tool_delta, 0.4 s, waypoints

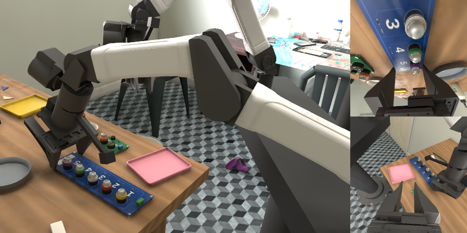R -51 281 697, 13 63 -77, -96 -11 -25, 30. L -207 418 589, -38 88 28, -58 0 -81, 69. Camera 1212, 3 45 89, 100 -8 0

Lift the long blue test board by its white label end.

R500500500 L503499498500501500490
